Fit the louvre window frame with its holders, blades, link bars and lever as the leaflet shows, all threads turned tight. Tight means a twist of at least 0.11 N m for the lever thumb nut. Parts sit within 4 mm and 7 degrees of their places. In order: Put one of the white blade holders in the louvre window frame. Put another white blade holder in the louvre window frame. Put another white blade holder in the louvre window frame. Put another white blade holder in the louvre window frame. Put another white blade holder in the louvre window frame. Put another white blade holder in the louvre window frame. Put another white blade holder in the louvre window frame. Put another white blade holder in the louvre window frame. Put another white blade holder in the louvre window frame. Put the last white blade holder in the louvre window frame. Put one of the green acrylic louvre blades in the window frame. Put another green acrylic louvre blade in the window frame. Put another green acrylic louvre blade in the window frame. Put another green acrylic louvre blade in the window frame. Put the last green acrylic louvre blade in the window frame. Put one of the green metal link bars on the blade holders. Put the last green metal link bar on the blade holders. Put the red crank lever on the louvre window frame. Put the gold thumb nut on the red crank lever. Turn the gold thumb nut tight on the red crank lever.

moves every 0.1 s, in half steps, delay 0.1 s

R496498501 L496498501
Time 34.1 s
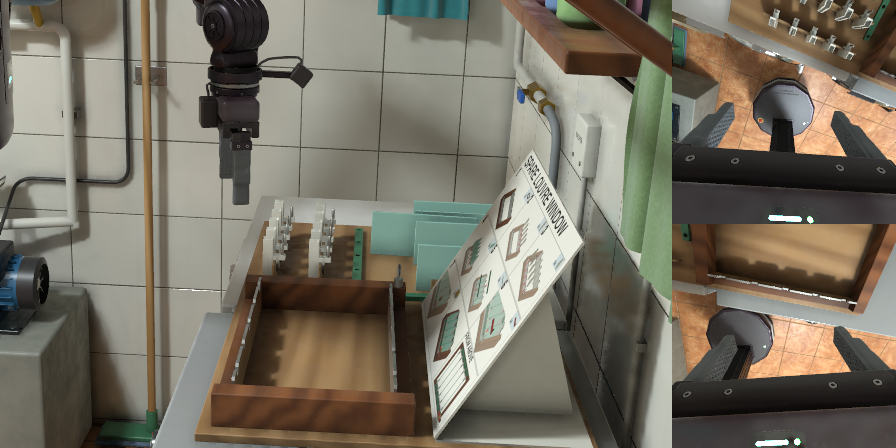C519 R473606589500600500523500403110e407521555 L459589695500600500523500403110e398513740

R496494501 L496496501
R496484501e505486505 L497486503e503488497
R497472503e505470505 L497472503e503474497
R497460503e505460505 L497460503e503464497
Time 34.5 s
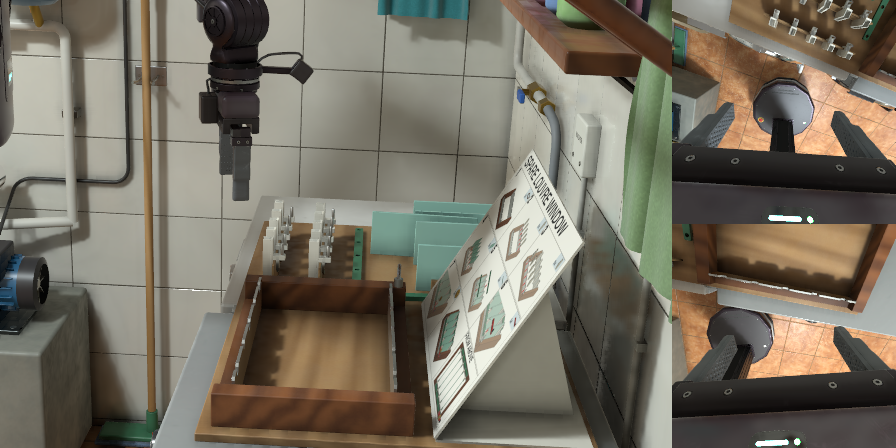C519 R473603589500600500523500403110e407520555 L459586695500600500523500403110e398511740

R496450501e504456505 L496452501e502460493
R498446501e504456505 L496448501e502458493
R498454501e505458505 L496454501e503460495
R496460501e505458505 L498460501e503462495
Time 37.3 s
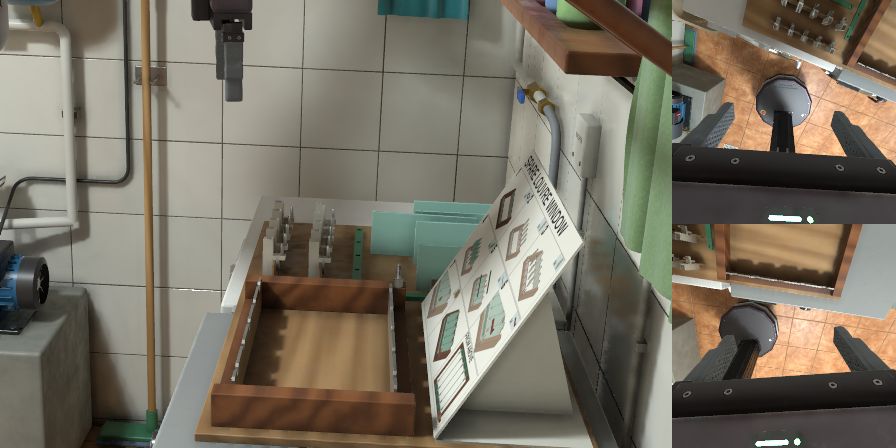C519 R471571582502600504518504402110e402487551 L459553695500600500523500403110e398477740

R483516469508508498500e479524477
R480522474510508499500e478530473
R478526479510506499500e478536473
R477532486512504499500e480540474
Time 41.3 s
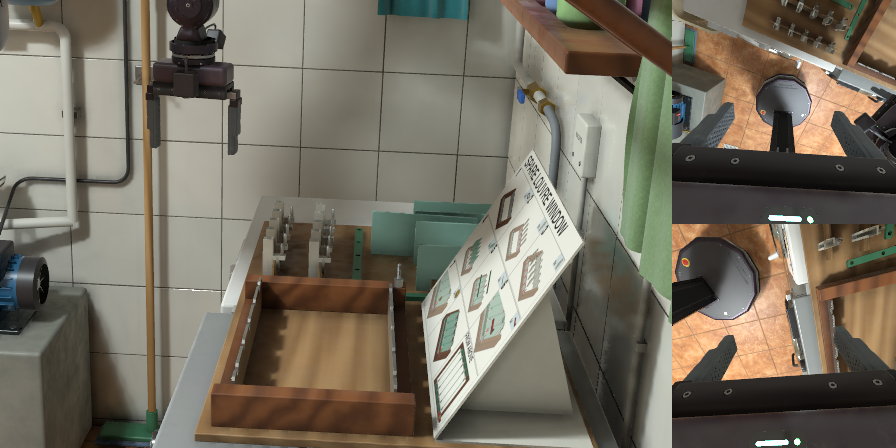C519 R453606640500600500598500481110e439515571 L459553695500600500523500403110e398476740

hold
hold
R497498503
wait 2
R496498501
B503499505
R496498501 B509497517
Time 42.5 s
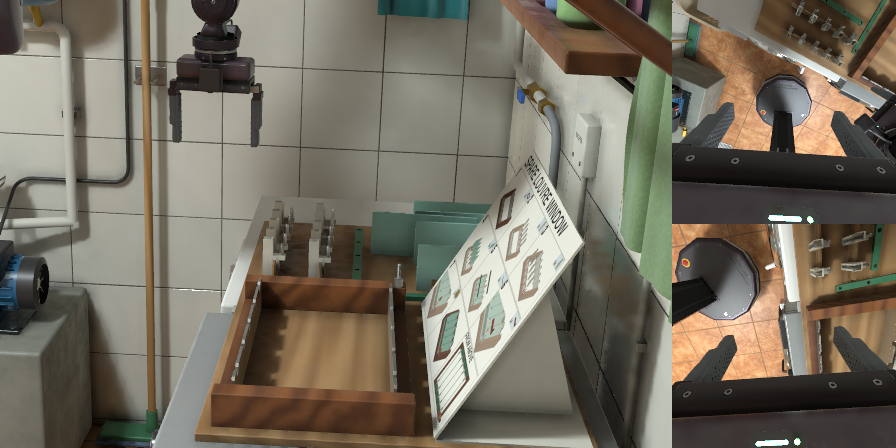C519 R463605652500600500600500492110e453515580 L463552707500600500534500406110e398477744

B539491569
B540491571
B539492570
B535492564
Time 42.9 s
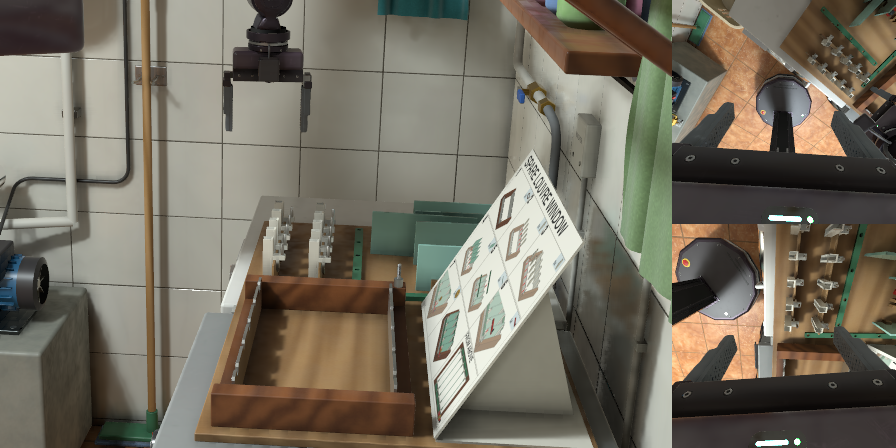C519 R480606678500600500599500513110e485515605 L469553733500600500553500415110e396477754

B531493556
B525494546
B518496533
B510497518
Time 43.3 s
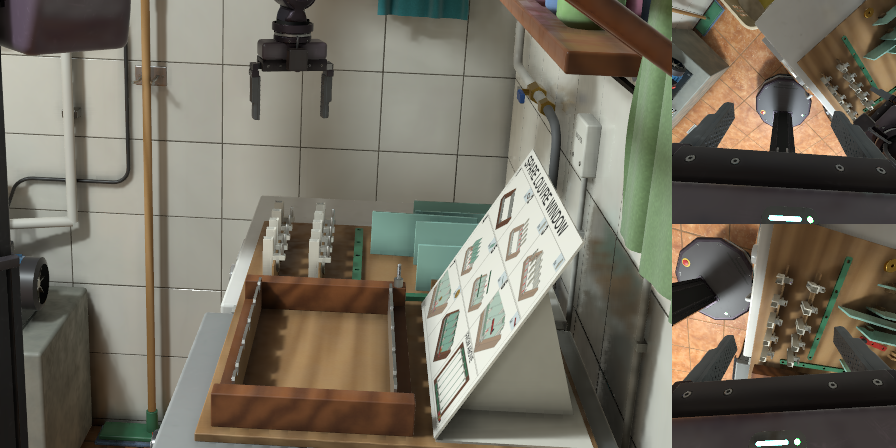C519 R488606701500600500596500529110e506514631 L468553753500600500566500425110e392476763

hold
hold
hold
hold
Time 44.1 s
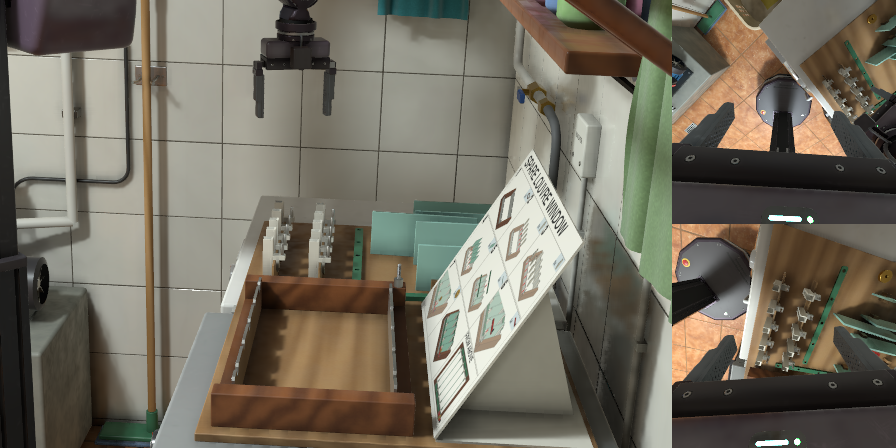C519 R489606703500600500595500531110e509515636 L468553755500600500567500426110e392477764

hold
hold
R496508493500498500460
R496520485500496500460e500500494
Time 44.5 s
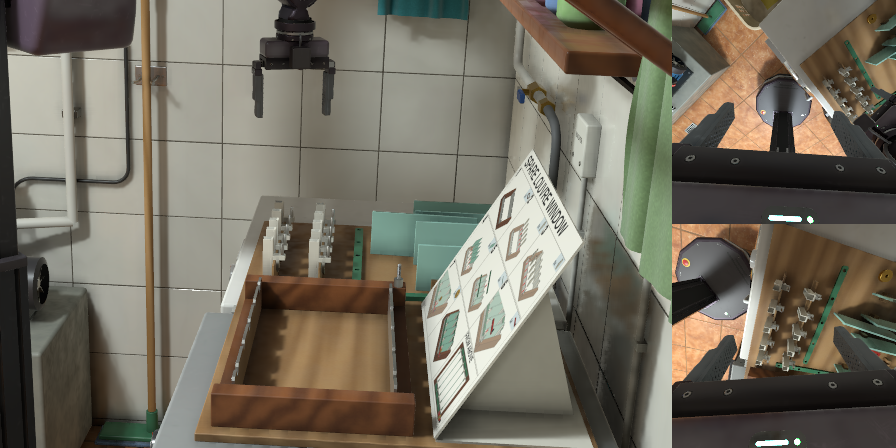C519 R488606703500600500595500531110e509515636 L467552754500600500567500426110e392476764

R493536467500484500460e501508481
R490548449500466500500e500518471
R485558431500444500460
R484558419500430500460
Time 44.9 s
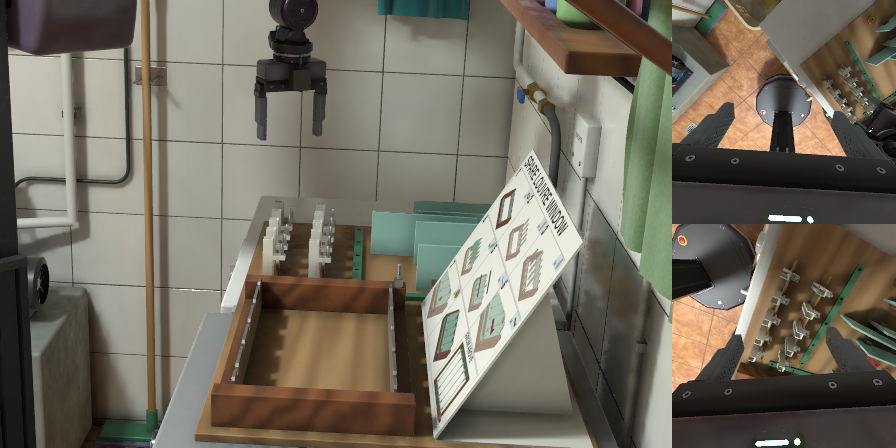C519 R487615694500600500587500549086e509517632 L468553755500600500567500426110e392477764

R482552412500424500460
R481544408500422500466
R482542405500422500500e473540402
R483542409500424500500e463550396
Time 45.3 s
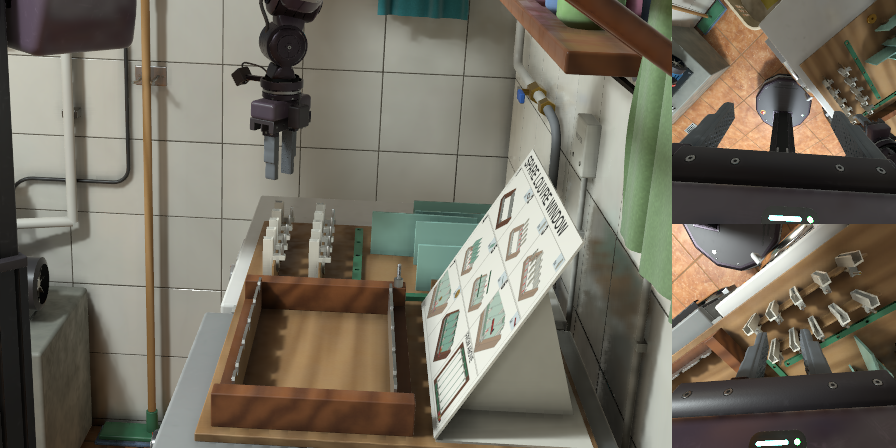C519 R484627674500600500546500589030e507523616 L468552754500600500567500426110e392477764

R486548425499438498500e466540420
R488552447499456498500e477526454
R493544473500476500500e489516484
R498530492500492500500
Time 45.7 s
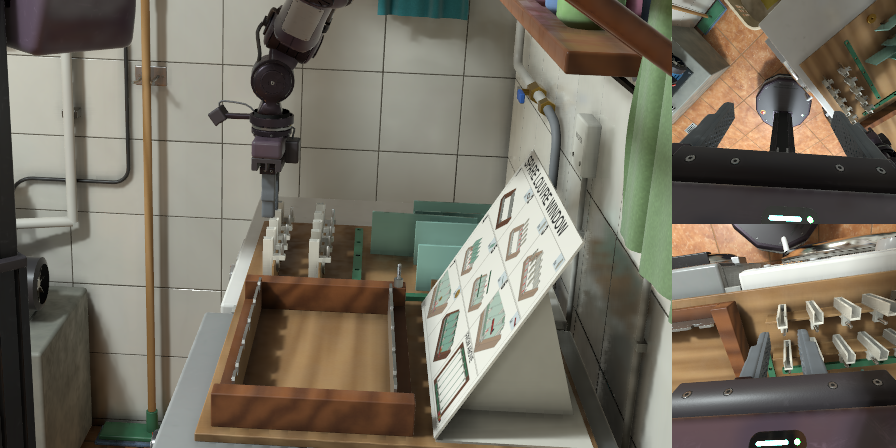C519 R481638659500600500507500600030e500532598 L467552754500600500567500426110e392476764

R498514501
hold
hold
L495498497
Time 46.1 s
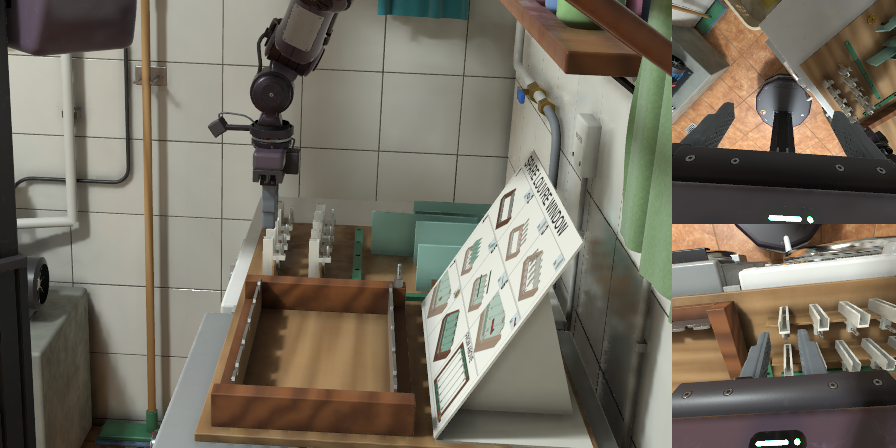C519 R481641659500600500505500600030e500533598 L468553755500600500567500426110e392477764

R498500499
R498510501
R498522501
R498536501
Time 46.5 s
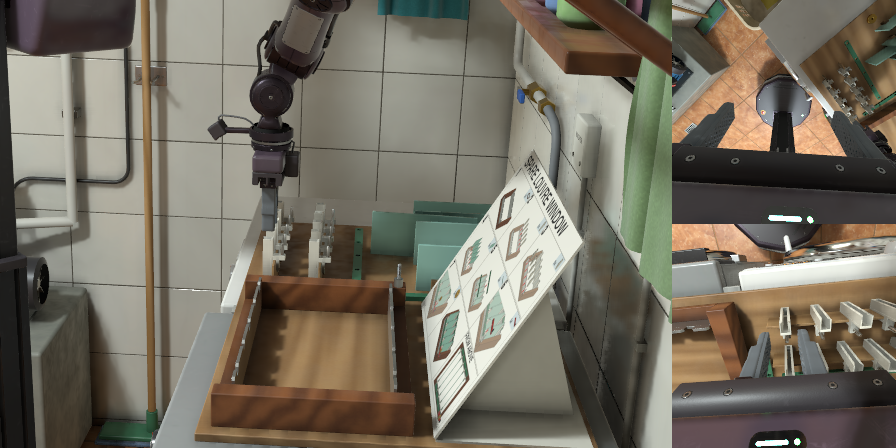C519 R481642659500600500505500600030e500533598 L467552754500600500567500426110e392477764

R498544501e505524511
R498536499e503522510
R496522499
R498508501
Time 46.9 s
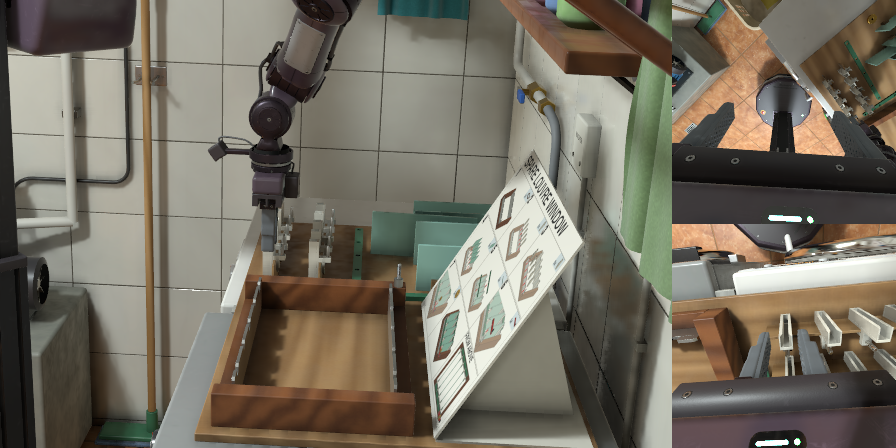C519 R482651659500600500505500600030e501537601 L468553754500600500567500426110e392477764

hold
hold
R498498501500500500470
hold
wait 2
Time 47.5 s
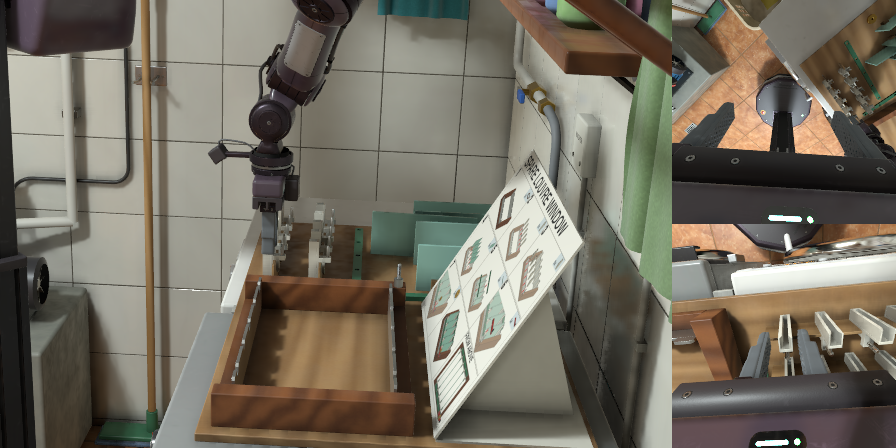C519 R482652659500600500505500600030e501538602 L468553754500600500567500426110e392477764

hold
hold
hold
hold
R496486501
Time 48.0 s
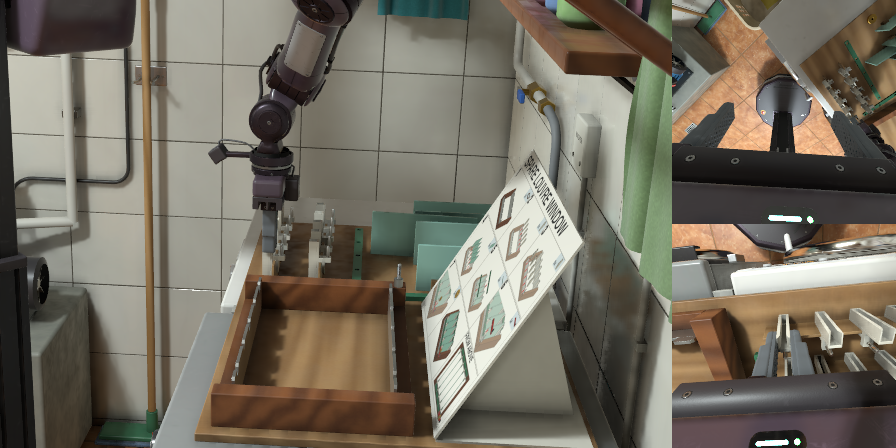C519 R482652659500600500505500600013e501538602 L468553754500600500567500426110e392477764

R496468501
R498440499
R498416492500504500500
R497406466500524500500
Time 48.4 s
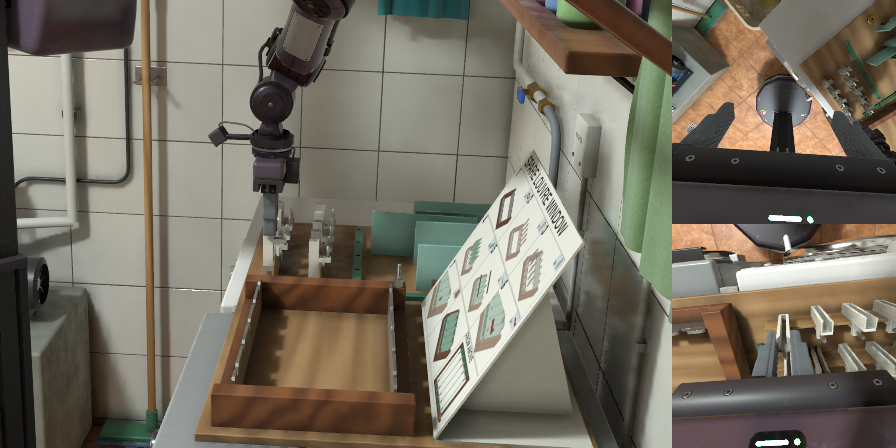C519 R482642659500600500505500600013e500535598 L468553754500600500567500426110e392477764

R495410435500546500500
R494440410500568500500
R495474400498582501500
R495492400498588501500e375490422
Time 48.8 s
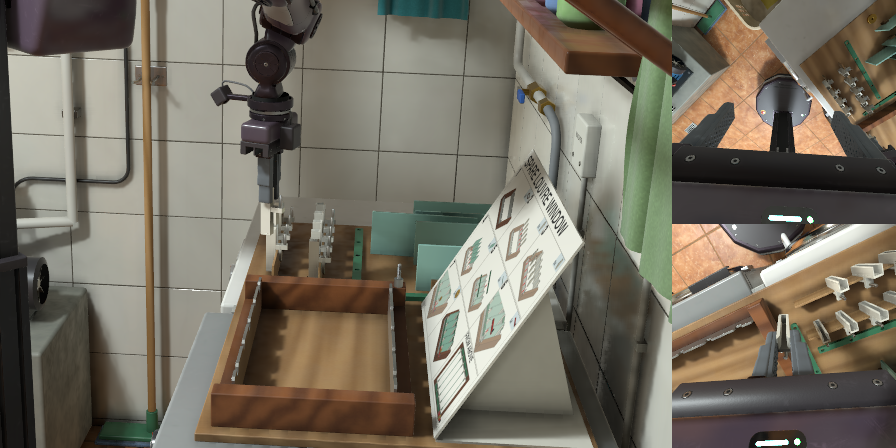C519 R481626644500600501544499590013e482530578 L467552754500600500567500426110e392477764

R497498405500590500500e371490438
R497500407500590500500e376486455
R497498405498590501500e380488473
R495498406500590500500e392488484
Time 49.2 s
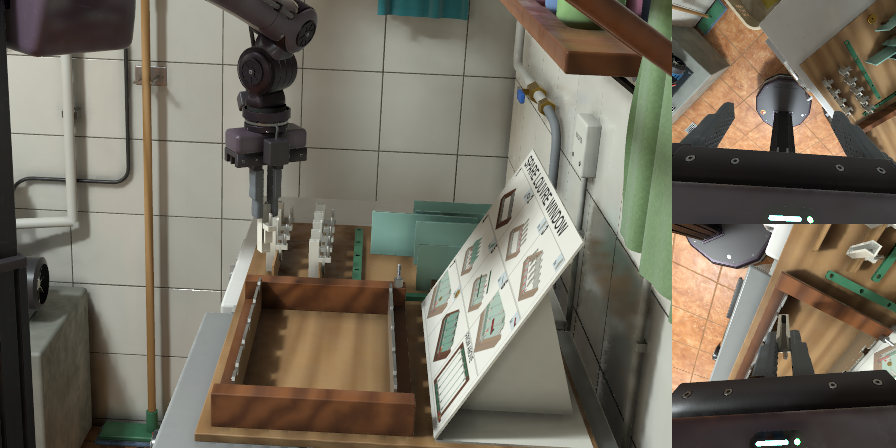C519 R481626622500600501592500540013e452527563 L468552754500600500567500426110e392477764

R494500404500590500500e410474496
R494500404500590500500e439442504
R497500405500588500500e472422512
R499498407498588501500e492418515
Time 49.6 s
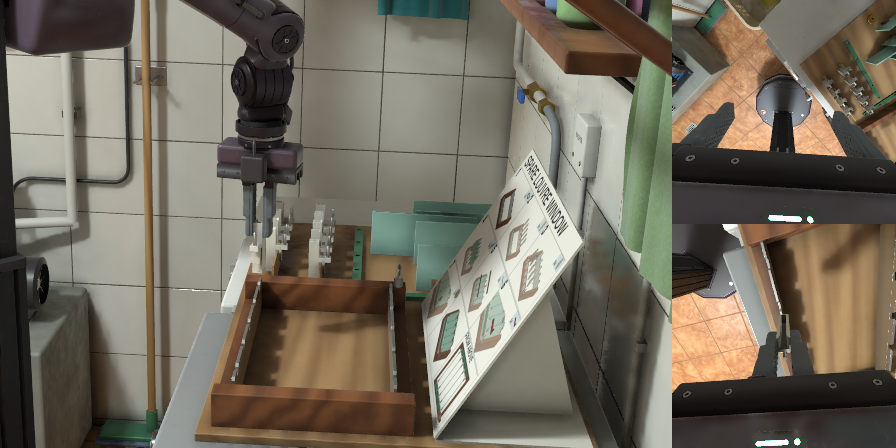C519 R480626601500600501596500472013e432519562 L467552754500600500567500426110e392477764

R497498405498590501500e503424518
R497498405499590498500e512430522
R496500404499588498500e522440521
R495502400500588500500e532454518
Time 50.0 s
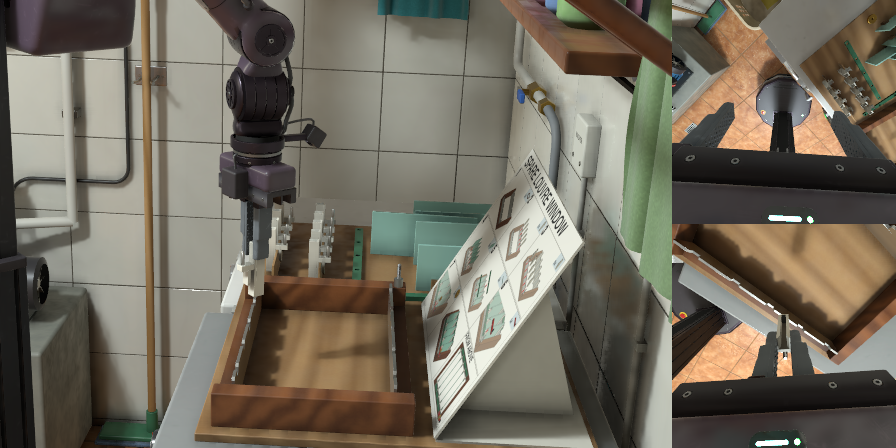C519 R480626580500600500556500417013e432502566 L468553754500600500567500426110e393477764

R497506397500584500500e544468515
R496526404500566500500e544498502
R497546420499544498500e534532489
R497546453499522498500e523540485
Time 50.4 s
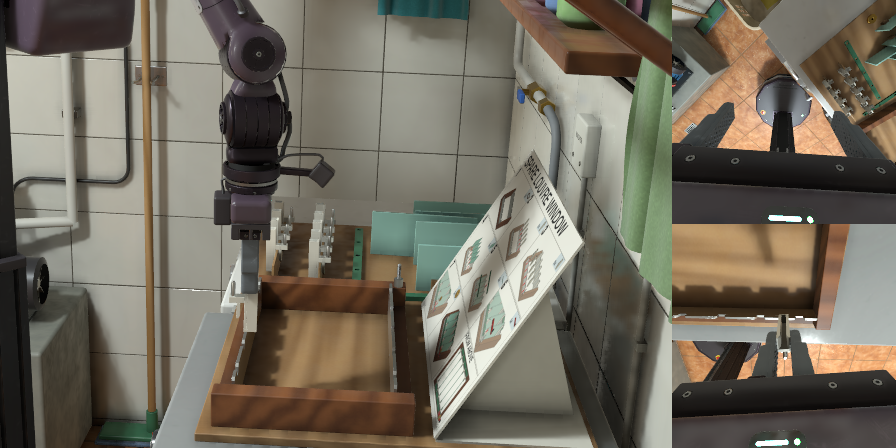C519 R480631558500600500503501400013e440496569 L467553754500600500567500426110e392477764

R495534483e516530489
R495518497498502501500
hold
hold
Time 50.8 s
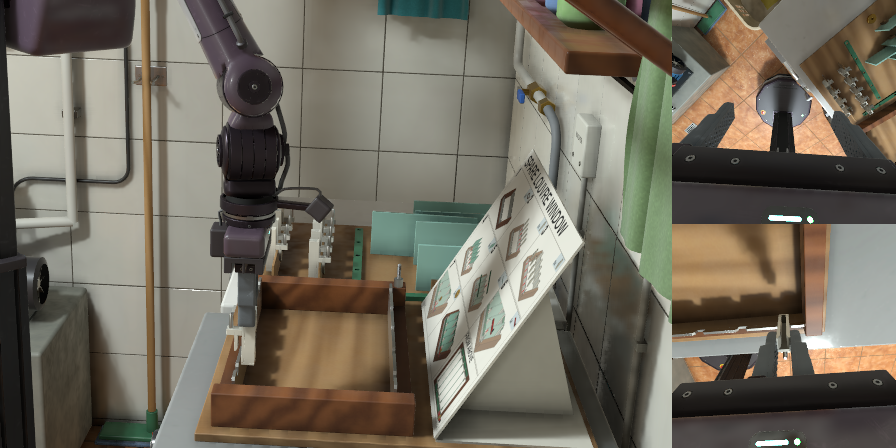C519 R480637554500600500496500400013e443502567 L468552754500600500567500426110e392477764

hold
R498504499
R497510497
R498518499
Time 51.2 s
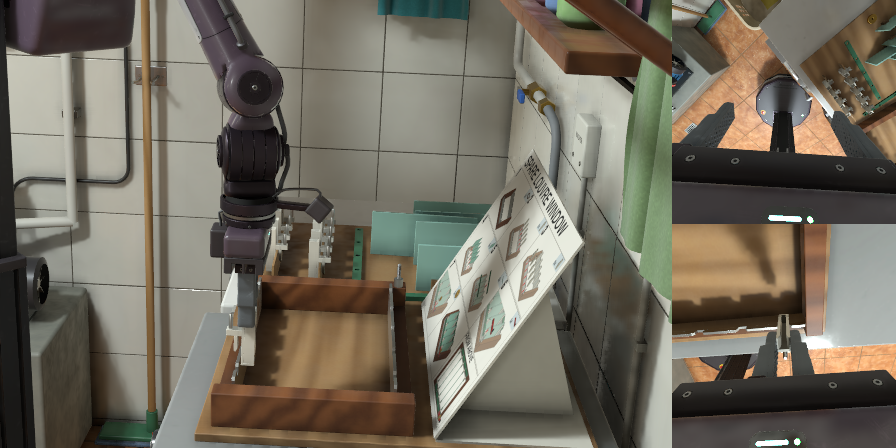C519 R480638554500600500496500400013e443502566 L467553754500600500567500426110e392477764

R496526501
R494528500499500498500
R492528500
R492528500
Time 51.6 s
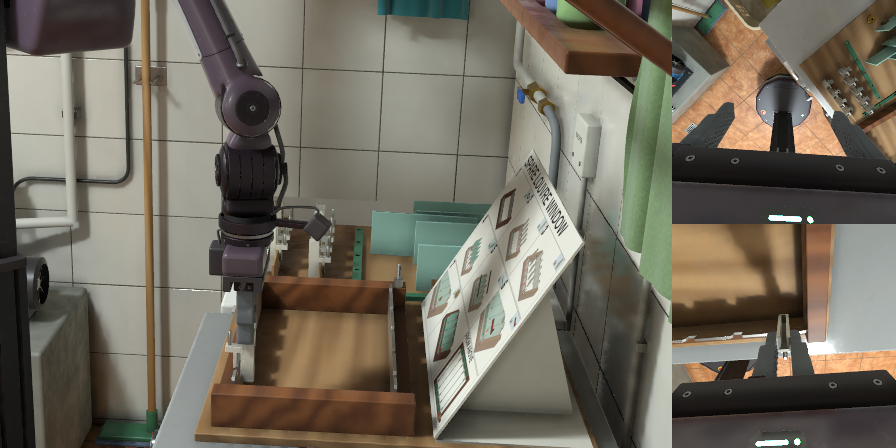C519 R480644554501600500496500400013e446506565 L468553754500600500567500426110e392477764

R496528501
R498526501
R498520501
R498512501
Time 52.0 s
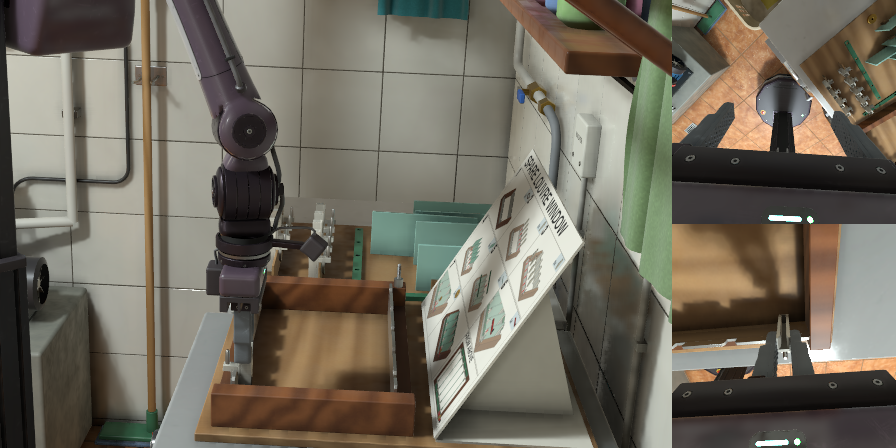C519 R479650554501600500496500400013e448511565 L467553754500600500567500426110e392477764

R498504501
R498500501
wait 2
R498500501500500500517
hold
